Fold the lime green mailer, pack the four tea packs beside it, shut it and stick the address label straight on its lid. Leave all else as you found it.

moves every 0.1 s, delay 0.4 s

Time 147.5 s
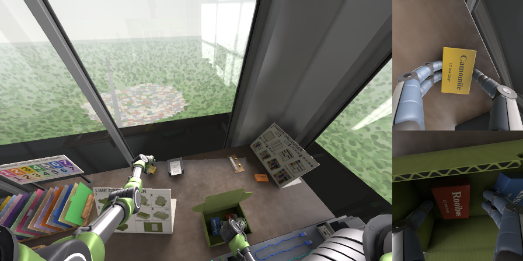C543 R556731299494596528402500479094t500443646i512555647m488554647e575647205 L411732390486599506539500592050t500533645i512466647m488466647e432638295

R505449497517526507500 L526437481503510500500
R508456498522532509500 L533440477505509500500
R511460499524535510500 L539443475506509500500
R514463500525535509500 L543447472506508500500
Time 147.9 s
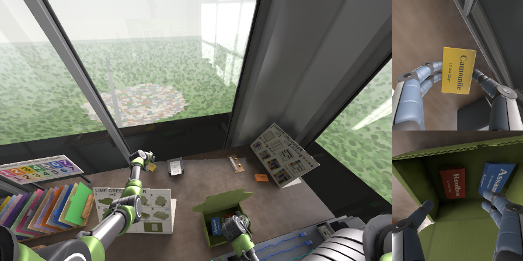C543 R556711299494595530402500482093t500445646i512555647m488554647e578644201 L413716389486599506545501589050t500533645i512466647m488466647e435644286

R517465502526535509500 L545450471506508500500
R519466502526535509500 L547454470505508501500
R521467503526535510500 L548456469505507501500
R522467503525536511500 L550458468505507501500
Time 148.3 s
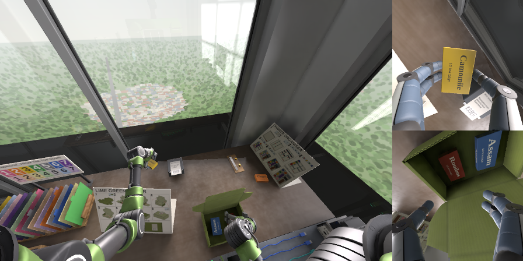C543 R558696300500585553402490515093t500445646i512555647m488554647e585640198 L423697382487598513554496584050t500533645i512466647m488466647e440650274

R523467504525536511500 L551460466505506501500
R524467505524536511500 L551462465504506502500
R524468506524536512500 L551464463504506502500
R525469508523536513500 L551465463504506502500
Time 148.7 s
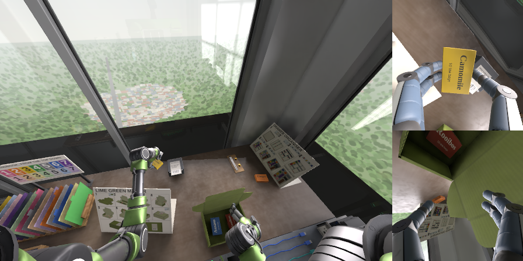C543 R565685301516568572416472546093t500445646i512555647m488554647e589638197 L438682373487597520561492579050t500533645i512466647m488466647e445654264

R526470510522536514500 L551467462504506501500
R526471513522536515500 L552468461504506501500
R528473516522536516500 L552470460504506501500
R530475519522535516500 L552472459504506500500
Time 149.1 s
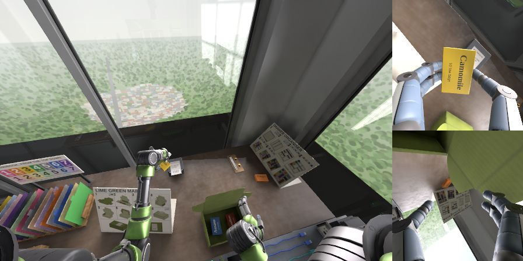C543 R573675303538551577444447564093t500445646i512555647m488554647e584640197 L454670363486596526566489574050t500533645i512466647m488466647e448655256

R533479523522535517500 L552475458504506500500
R535482526523534517500 L552476458504507500500
R537486530523534517500 L552478457503508500500
R538491533523533517500 L553480455503508500500
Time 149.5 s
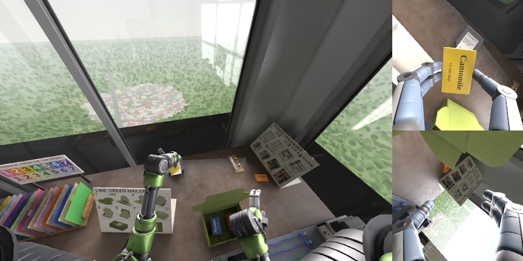C543 R582665308560542568481425563093t500445646i512555647m488554647e570646202 L471660351487594532571487569050t500533645i512466647m488466647e449656249

R539497537523533518500 L553482454503509500500
R539504541523533519500 L552485452503509500500
R538511544522533520500 L551488451503510499500
R536517547521533521500 L550491450503510499500
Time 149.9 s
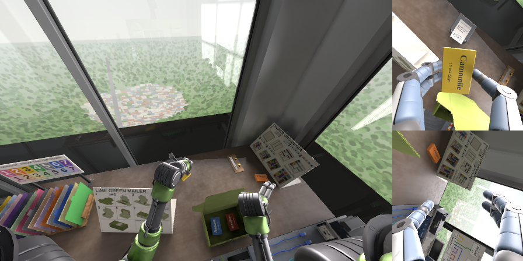C543 R593660316575540552517411543093t500445646i512555647m488554647e559652216 L488653338489592537576484563050t500533645i512466647m488466647e449656245

R533522549520532522500 L549496449502511499500
R530526550519532523500 L548501448501512500500
R527531550519533523500 L547510448500513501500
R525534549518533524500 L545520450499513502500
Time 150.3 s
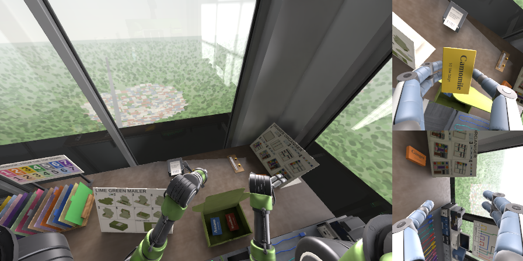C543 R606662329582546533546412508093t500445646i512555647m488554647e556656237 L505648323492591541582482554050t500533645i512466647m488466647e449656243

R522538547517534524500 L540533457497513503500
R520540545516534523500 L534546465495513504500
R518543542516535522500 L526556475493512504500
R516545538516535522500 L519563483491511505500
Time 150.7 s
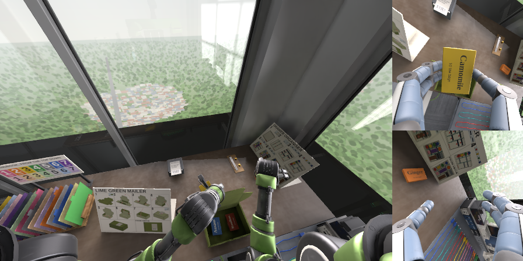C543 R616671345578561515563428471093t500445646i512555647m488554647e561655257 L521649307497590543589482543050t500533645i512466647m488466647e448656242

R515547534516535521500 L513567490490509504500
R513549529517536521500 L508569495489507504500
R511550523517536520500 L504570498489506503500
R509551518517536520500 L501571501489504502500
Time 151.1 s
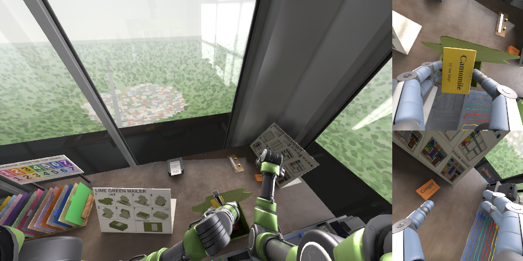C543 R622685359562578499559452435093t500445646i512555647m488554647e568652271 L532664296498592539594489531050t500533645i512466647m488466647e445656241

R507550512517535520500 L500571502489504501500
R505549507516535521500 L499570504489503500500
R502540503514529518500 L499558503490502500500
R500525501509519511500 L499537502
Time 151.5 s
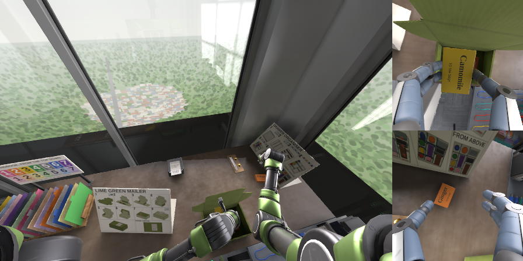C543 R626701368541591493536477409093t500445646i512555647m488554647e574648278 L535686294497596528597497524050t500533645i512466647m488466647e444656239

R499511500505509505500
hold
hold
hold
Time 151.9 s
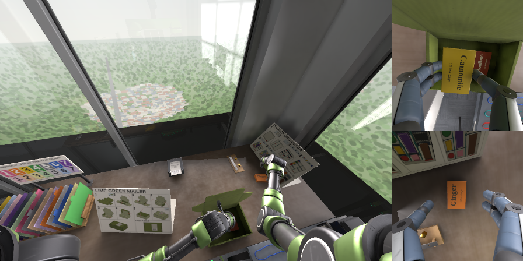C543 R628717372517599498501498400093t500445646i512555647m488554647e577647280 L535708295496599516598500521050t500533645i512466647m488466647e444656240

hold
hold
L499499499
R498498498
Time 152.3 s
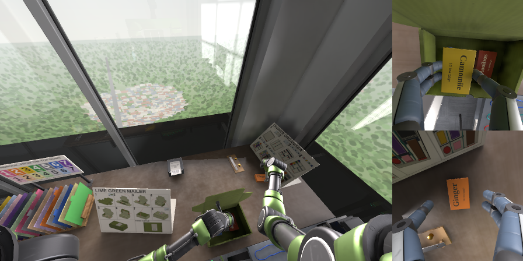C543 R628718372515599500498500400093t500445646i512555647m488554647e577647280 L535710295496599515598500521050t500533645i512466647m488466647e445656240

L498499498
hold
hold
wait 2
R500508500t500504500i500496500m500496500 L502515499500499500500
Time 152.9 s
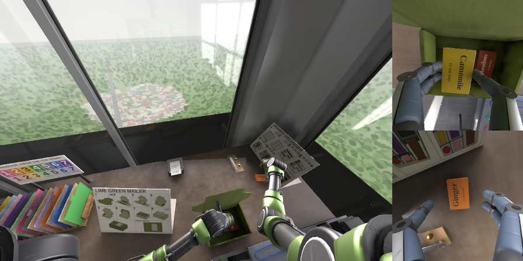C543 R627717372516599500498500400093t500445646i512555647m488554647e577647279 L535710295496599515598500521050t500533645i512466647m488466647e444656240

R501517500 L505530499500497500500
R502524500t500505500m500496500 L504539499
R503526501t500505500i500496500m500495500 L502538499
R502527500t500505500i500496500 L500531499
R501527499t500505500i500496500m500495500 L499523499
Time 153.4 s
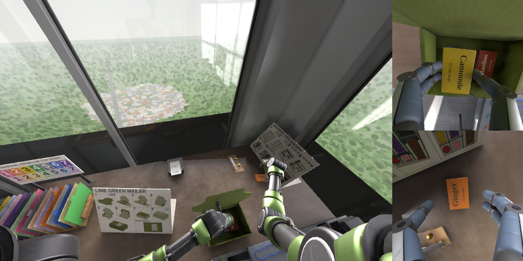C543 R627719372516599500499500400089t500446646i512553647m488553647e578647280 L535712295496599515598500522050t500533645i512466647m488466647e445656240

R500524499t500505500i500496500m500495500 L499514499
R500519499t500505500i500496500m500495500
R500512499t500505500i500496500m500495500
Rt500505500i500496500m500495500
